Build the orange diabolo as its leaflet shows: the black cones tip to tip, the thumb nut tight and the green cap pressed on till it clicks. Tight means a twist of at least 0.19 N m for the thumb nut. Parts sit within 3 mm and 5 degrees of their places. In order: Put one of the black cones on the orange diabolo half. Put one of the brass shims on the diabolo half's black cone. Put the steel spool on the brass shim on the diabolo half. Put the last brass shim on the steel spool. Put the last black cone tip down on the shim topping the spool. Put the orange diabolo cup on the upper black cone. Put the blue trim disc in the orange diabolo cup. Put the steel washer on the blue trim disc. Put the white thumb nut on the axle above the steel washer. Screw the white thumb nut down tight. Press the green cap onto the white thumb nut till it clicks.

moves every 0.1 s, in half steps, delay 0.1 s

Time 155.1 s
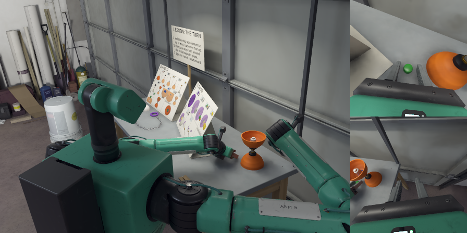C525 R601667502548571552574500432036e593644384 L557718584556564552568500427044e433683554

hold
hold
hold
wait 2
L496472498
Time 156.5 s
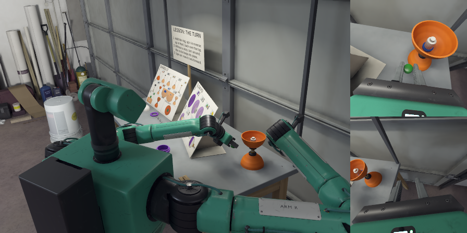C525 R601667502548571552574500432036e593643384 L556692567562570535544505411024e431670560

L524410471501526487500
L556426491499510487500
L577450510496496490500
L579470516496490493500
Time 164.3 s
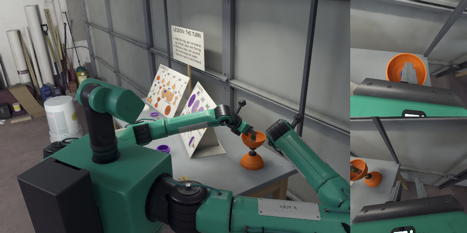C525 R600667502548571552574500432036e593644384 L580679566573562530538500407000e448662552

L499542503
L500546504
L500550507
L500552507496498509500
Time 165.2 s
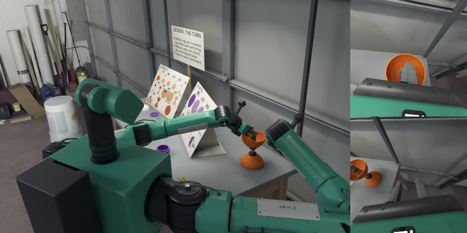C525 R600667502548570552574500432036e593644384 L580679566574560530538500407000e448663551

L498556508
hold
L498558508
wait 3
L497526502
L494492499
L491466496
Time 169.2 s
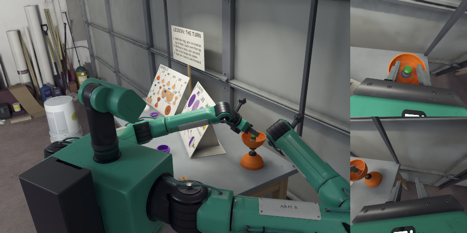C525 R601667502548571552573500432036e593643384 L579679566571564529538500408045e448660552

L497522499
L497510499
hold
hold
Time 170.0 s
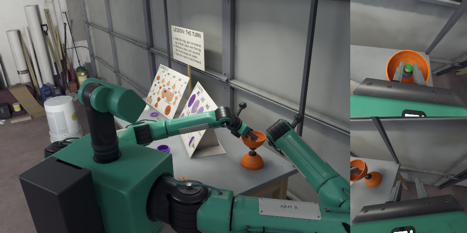C525 R601667502548571552573500432036e593643384 L579683566571565529538500408024e448663552

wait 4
L496496498
hold
hold
L496494498
L496490498
L496488498
L497490499
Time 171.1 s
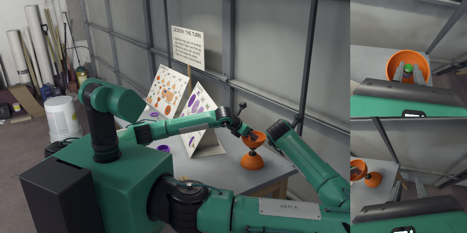C525 R601667502548571552573500432036e593643384 L579683566570565529538500408024e448663552

hold
L497494499
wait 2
L496498498
L496502498
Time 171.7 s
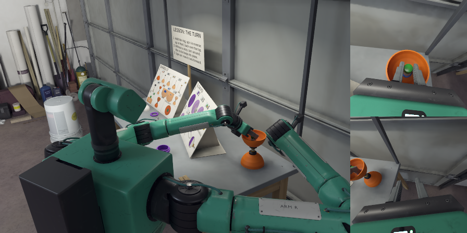C525 R601667502548571552573500432036e593643384 L580682566571565529538500408024e448662552

L494504499
L496502500500500500520
hold
L496498498
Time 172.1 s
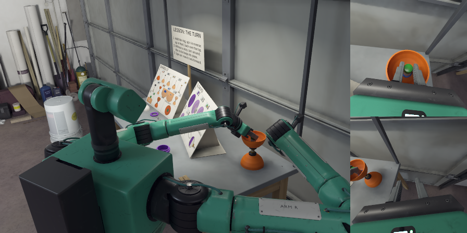C525 R601667502548571552573500432036e593643384 L579683566570565529538500408031e448663552

hold
L497496499
L493478497
L487456494500500500516
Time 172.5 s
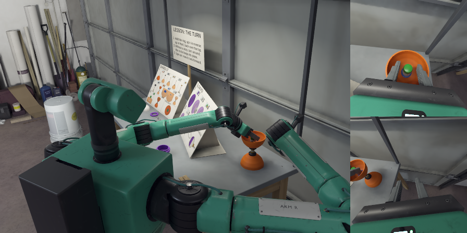C525 R601667502548571552573500432036e593643384 L579683566570565529538500408044e448663552

L476434492
L468422487
L453420482
L441426478
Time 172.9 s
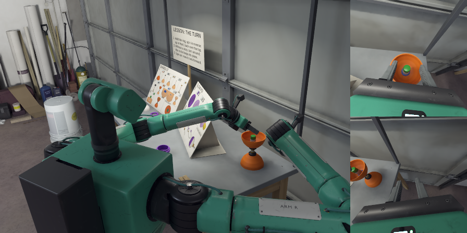C525 R601667502548571552574500432036e593643384 L576671564570565529538500408060e446657554

L437436476
L442448475
L455460481
L468472487
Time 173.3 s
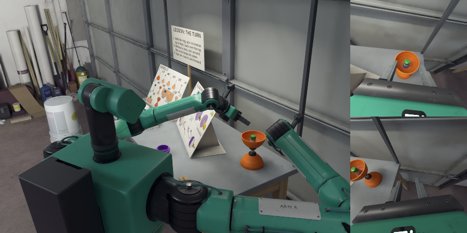C525 R601667502548571552574500432036e593643384 L564658560570565529538500408060e438653560

L481486493500500500500
hold
hold
hold
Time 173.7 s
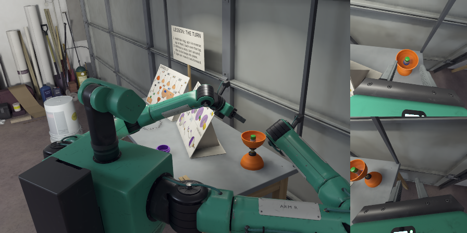C525 R601667502548571552573500432036e593643384 L560654558570565529538500408060e435651561

hold
hold
hold
hold
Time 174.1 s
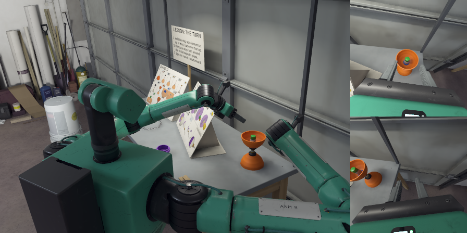C525 R601667502548571552573500432036e593643384 L560654558570565529538500408060e436651561

hold
hold
hold
hold
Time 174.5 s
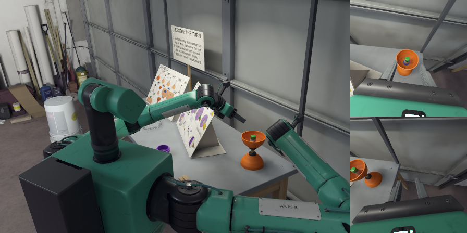C525 R601667502548571552573500432036e593643384 L560654558570565529538500408060e436651561

done
